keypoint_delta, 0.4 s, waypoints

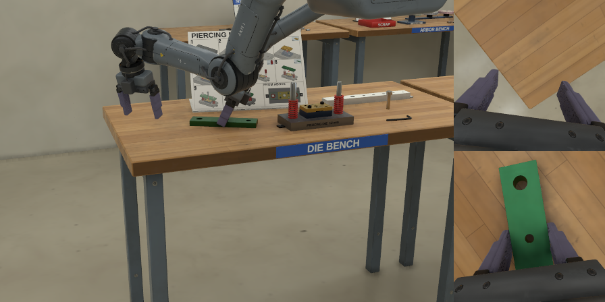R -16 546 1914, -42 90 6, 15 0 99, 56. L -245 450 1664, 12 97 22, 89 -1 -45, 94. Base. Camera 566, 0 32 95, 100 1 0

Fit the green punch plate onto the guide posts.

R504478504501500510498500490 L500500500 B500500500
